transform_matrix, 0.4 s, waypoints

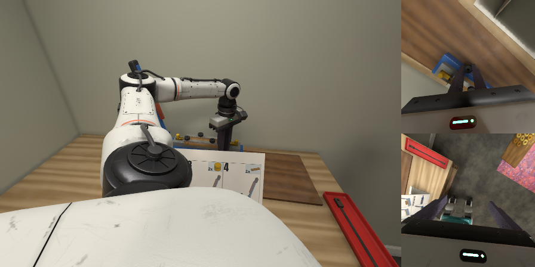R 434 -72 461, 0 0 -100, 0 -100 0, 128. L 288 658 111, 0 0 -100, -89 -46 0, 23. Base. Head 80 32. Camera 86 88 563, 15 83 -53, 98 -18 0
right matrix: 1.000 0.000 0.001 0.434 0.000 -1.000 0.000 -0.072 0.001 0.000 -1.000 0.461; gripper: 0.128
left matrix: 0.462 -0.887 0.001 0.288 -0.887 -0.462 0.004 0.658 -0.003 -0.003 -1.000 0.111; gripper: 0.023
base: 0.000 0.000 0.000
head: 1.389 0.560

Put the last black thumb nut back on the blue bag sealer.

right matrix: 1.000 0.000 0.000 0.435 0.000 -1.000 0.000 -0.072 0.000 0.000 -1.000 0.460
left matrix: 0.973 -0.232 0.000 0.308 -0.232 -0.973 0.003 0.706 -0.001 -0.003 -1.000 0.151; gripper: 0.013
